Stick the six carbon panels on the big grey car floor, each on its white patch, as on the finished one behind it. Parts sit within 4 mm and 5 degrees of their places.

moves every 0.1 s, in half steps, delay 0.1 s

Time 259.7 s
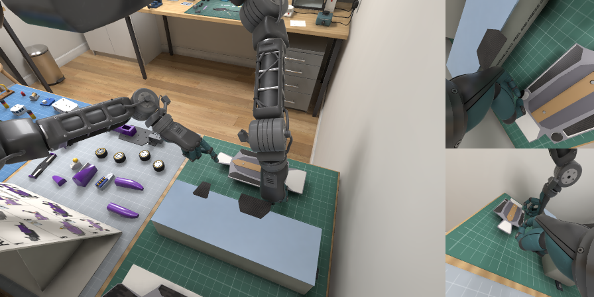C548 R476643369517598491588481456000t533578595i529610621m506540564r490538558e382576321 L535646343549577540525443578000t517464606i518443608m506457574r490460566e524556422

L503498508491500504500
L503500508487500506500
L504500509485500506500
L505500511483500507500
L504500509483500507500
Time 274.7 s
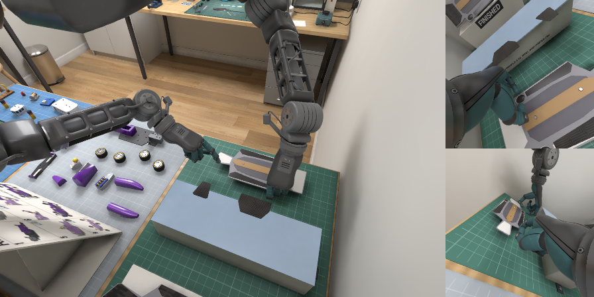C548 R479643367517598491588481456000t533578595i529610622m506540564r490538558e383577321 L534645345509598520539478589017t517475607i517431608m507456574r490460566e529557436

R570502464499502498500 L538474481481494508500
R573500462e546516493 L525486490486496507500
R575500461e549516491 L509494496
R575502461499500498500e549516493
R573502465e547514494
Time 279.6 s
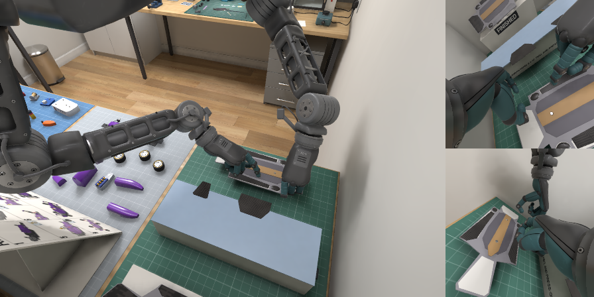C548 R502642358516597483588478458000t533578595i528608622m506540564r490538558e399584323 L540641341504599510537490592017t517475607i517431608m507456574r490460566e530557438

R411492561480498514500e467496533 L507490495500478500500
R410494559480498514500e466496535 L508488494499472498500
R408494561479498512500 L507488493499472498500
R409496562479498512500 L508486494500472500500
R413496560479496512500 L508488494500474500500
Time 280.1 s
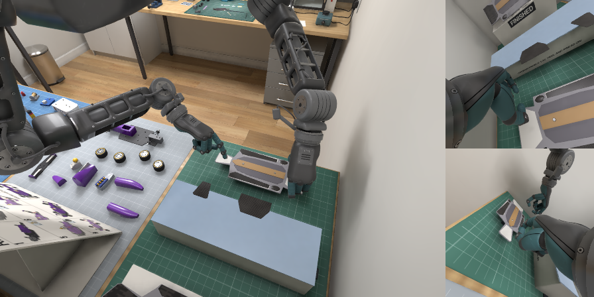C548 R479640372507594467591480463000t533578595i528610622m506540564r490538558e392583330 L542638340502599510517490598017t517475607i517431608m507456574r490460566e531556441

R419494555481498511500 L505494497500484500500
R428496547483498511500
R456498528490498507500 Le504494499
R485500510497500502500
R502500499
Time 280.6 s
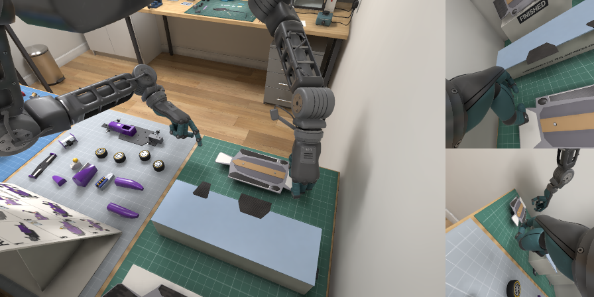C548 R462639383501589454593483467000t533578595i528609622m506540564r490538558e385580340 L543637340501599511507489599017t517475607i517431608m507456574r490460566e532556441

hold
L500500500
Lt500502504i499496506
Lt501511513i498485514
Lt502524517i498472516
Lt500531513i499469509
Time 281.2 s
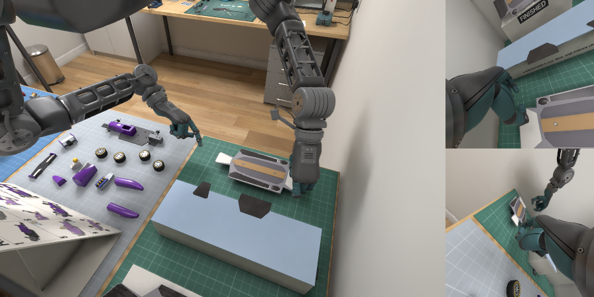C548 R462639383500589455593483467000t533578595i528609622m506540564r490538558e385580341 L543637340501599510508489599028t518482615i515421619m507456574r490460566e532555441

Lt500526504
Lt497514499
Lt497505498
hold
hold
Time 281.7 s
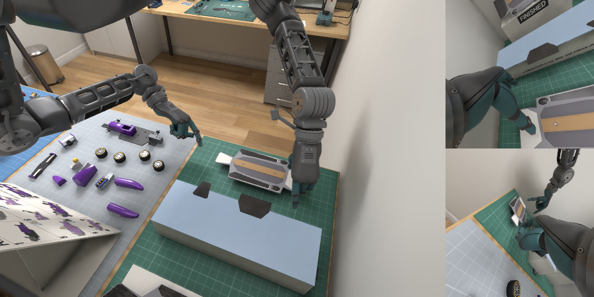C548 R462639383500589455593483467000t533578595i528609622m506540564r490538558e385580340 L543637340501599510508489599071t516511623i515395624m507456574r490460566e532555441

L488496501504482502500t499495501i500506501
L478492503509464506500t500482502i500517502
L466492504513452508500i500516501
L463490503514444510500t500487500i500513500
L461488503514440510500t500490500i500511500
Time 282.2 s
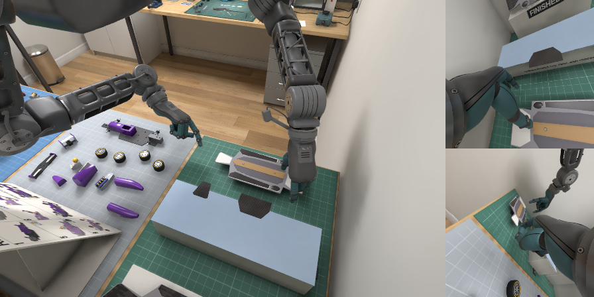C548 R462639383500589455593483467000t533578595i528609622m506540564r490538558e385580340 L538636340494599516486484598050t515498625i515409626m507456574r490460566e531556442

L462488504516438509500t500488500i500512500
L462488504516438509500t500487500i500512500
L463488506515438511500t500490500i500512500
L461488507515440511500t500491500i500512500e483512482
L460488505514440510500t500491500i500505500e484510480
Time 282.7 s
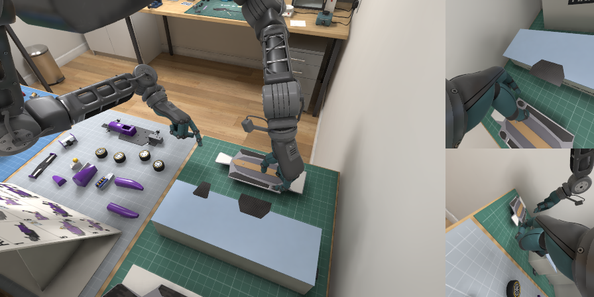C548 R462639383500589455593483467000t533578595i528609622m506540564r490538558e385580340 L527632342474594520439467572025t515481625i515426625m507456574r490460566e527561440

L460488505514440510500t500492500i500506500
L461490507513440513500t500497499i500505499
L462494509507440514500t500497500i500503500
L461500510501440516500t500495499i501505499
L460504513495442518500t500498500i500499500
